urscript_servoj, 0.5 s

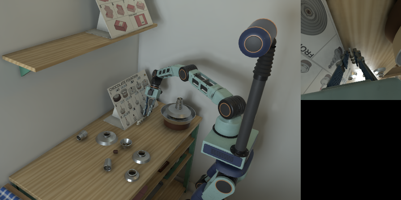R joints 24 77 -4 44 28 75 50, 633 -165 822, -2 46 -89, -100 -5 0, 21. Torso joints 400. Base. Camera -223 1291 1897, 43 -75 -50, -85 -53 6
servoj([0.4275, 1.3467, -0.0622, 0.7642, 0.4968, 1.3127, 0.8777])
rq_move(217)
set_torso([0.400])
set_base([0.000, 0.000, 0.0000])

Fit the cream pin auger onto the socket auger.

servoj([0.4310, 1.3787, -0.0576, 0.7479, 0.5003, 1.2937, 0.8666])
set_base([0.000, 0.000, -0.0005])
